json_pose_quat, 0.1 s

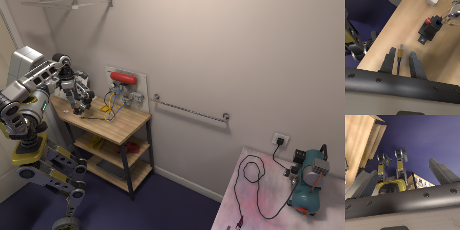R 342 -214 1258, 0 0 -100, 0 -100 0, 110. L 230 340 845, -51 24 -83, 42 91 0, 31. Base. Camera 580 -1217 1784, 22 79 -57, 96 -28 -1
{"right": {"position": [0.342, -0.214, 1.258], "rotation": [0.000, -1.000, 0.001, 0.000], "gripper": 0.110}, "left": {"position": [0.230, 0.340, 0.845], "rotation": [0.285, -0.204, -0.934, -0.064], "gripper": 0.031}, "base": [0.000, 0.000, 0.000]}

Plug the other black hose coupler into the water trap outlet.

{"left": {"position": [0.228, 0.341, 0.818], "rotation": [0.287, -0.193, -0.937, -0.056]}}
